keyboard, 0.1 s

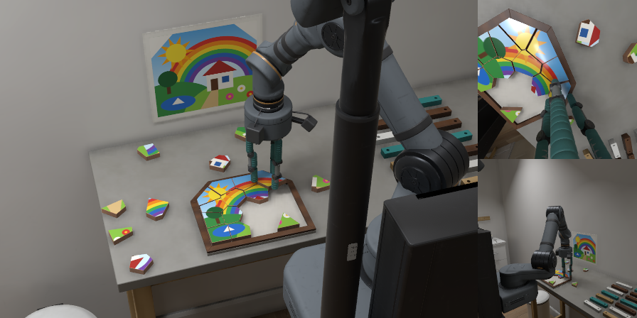R 39 1127 1280, -1 100 0, -53 0 85, 43. Base. Camera 1947, -1 64 77, 100 2 0

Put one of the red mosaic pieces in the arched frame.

> f1 x3
